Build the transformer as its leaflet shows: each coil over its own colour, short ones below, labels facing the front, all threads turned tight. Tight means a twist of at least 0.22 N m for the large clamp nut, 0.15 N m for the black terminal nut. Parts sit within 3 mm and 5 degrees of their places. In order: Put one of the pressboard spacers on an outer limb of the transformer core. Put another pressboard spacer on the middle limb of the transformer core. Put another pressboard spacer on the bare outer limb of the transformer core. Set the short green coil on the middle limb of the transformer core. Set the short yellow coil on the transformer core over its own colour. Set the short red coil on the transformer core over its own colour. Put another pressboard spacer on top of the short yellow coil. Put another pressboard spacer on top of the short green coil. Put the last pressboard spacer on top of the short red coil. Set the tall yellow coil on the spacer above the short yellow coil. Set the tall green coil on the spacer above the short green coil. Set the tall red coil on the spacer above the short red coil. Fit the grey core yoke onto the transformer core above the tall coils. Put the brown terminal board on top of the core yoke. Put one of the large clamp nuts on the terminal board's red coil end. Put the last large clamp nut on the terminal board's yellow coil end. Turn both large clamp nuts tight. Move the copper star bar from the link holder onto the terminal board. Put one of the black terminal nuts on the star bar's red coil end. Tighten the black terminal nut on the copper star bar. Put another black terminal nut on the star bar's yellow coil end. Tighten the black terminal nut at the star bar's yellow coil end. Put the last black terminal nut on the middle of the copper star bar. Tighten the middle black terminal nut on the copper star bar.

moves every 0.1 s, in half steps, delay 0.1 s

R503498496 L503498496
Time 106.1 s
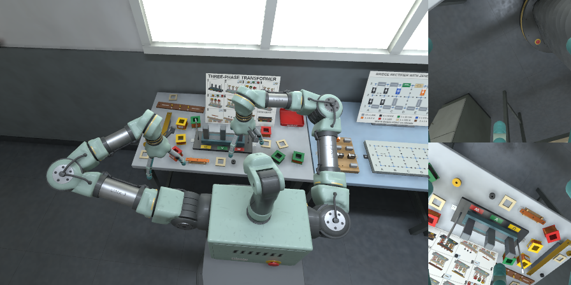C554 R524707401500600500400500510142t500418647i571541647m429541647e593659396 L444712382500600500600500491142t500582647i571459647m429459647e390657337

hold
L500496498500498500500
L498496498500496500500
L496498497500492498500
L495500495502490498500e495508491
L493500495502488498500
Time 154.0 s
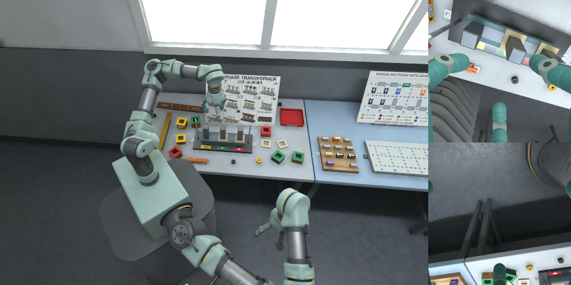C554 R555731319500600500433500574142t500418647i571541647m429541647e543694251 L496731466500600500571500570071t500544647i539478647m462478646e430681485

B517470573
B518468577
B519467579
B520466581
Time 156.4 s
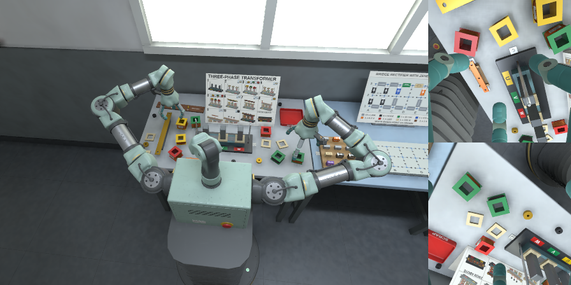C554 R593731412500600500400500499142t500418647i571541647m429541647e636694362 L443731465500600500495500600072t500544647i539478647m462478646e385681426

R515526514500474500500t500511500i490494500m510494500 L441544470500540500500
R521536519501464498500t500508499i491495499m509495499 L425556461500552500500
R527546525501456498500t500506500i491495500m509495500 L412566456500560500500
R531552530500452500500t500505500i490495500m510495500 L411570455501562498500
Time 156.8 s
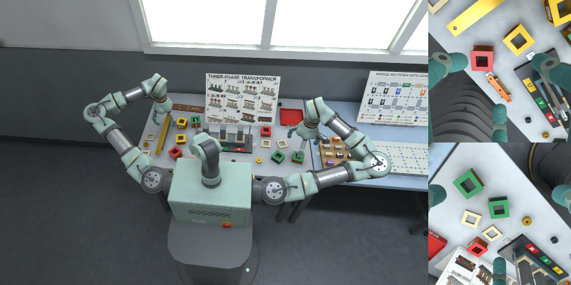C554 R596737415500600500402500481117t500432647i557533647m443533647e637696361 L432740460500600500522500598076t500546647i540477647m460477646e377685420

R535554532500450500500t500506500i490494500m510494500 L409570454500564500500
R536556530502448501500t500507500i491495500m509495500 L411570455500564500500
R536556530503448499500t500508500i496498500m504498500 L412570453500564500500
R536556530503448499500t500508500i497498500m503498500 L412570453500564500500
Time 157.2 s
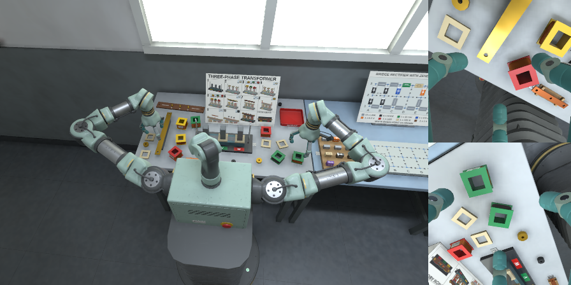C554 R602747421499600499413499450095t500440647i546527647m454527647e637699361 L416753452500600500559500581076t500546647i540477647m460477646e364694407

R535556532501448498500t500502500i499499500m501499500 L411570455500562500500
R535556532501448498500t500505500i487492499m513492499 L414566457500560500500
R535556532501448498500t500501500i499499500m501499500 L429554463500550500500
R536554530503448499500t500504500 L449538473502538501500
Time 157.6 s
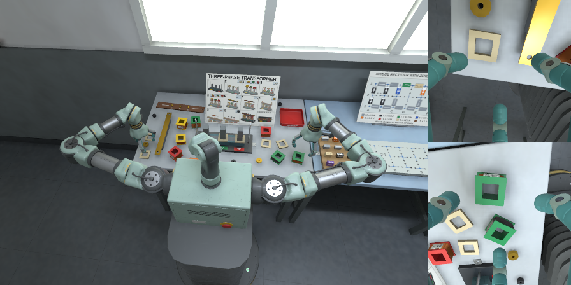C554 R609758428500600499435500424081t500446647i540523647m460523647e637702363 L399767444501600500586499552076t500546647i540477647m460477646e355703391

R534550529503452499500 L472520484
R530546524501456498500i503502500 L490506494501508503500
R523536520500466500500 L499500497
R515524514500476500500 L501498498500502500500
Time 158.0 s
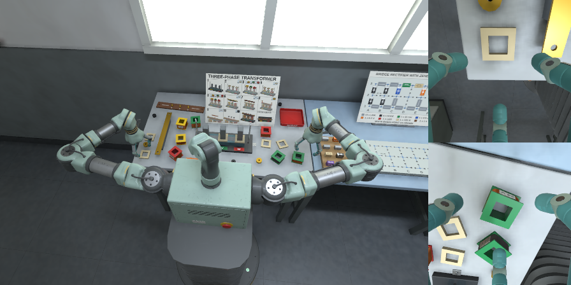C554 R615768433500600500461500408085t500449647i544525647m456525647e637704366 L394771442500600500591500540076t500546647i540477647m460477646e352706385

R508512507
R503502499503494499500
R501498498
hold
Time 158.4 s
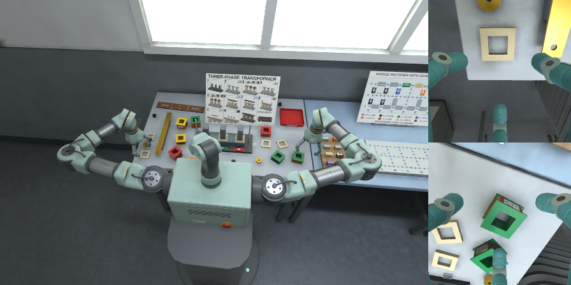C554 R616771435500600500469500405085t500449647i544525647m456525647e637705367 L394771441500600500592500540076t500546647i540477647m460477646e352706385

hold
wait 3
R497496498
hold
hold
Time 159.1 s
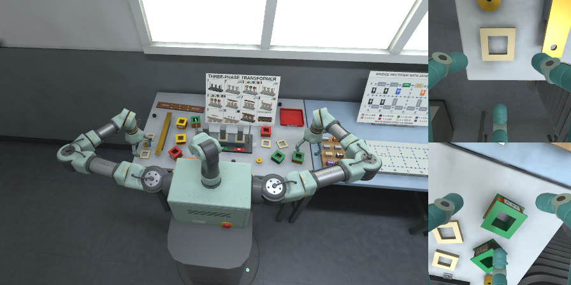C554 R616771435500600500469501405085t500449647i544525647m456525647e637705367 L394771441500600500592500540076t500546647i540477647m460477646e352706385

hold
L498516499
L498536499
L497562498
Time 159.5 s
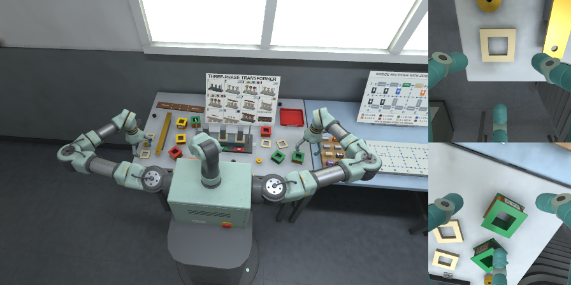C554 R616770435500600501469501405085t500449647i544525647m456525647e637705367 L394773442500600500592500540076t500546647i540477647m460477646e352706385

L496574500500498500500
L496572500
L498558499
L501540498
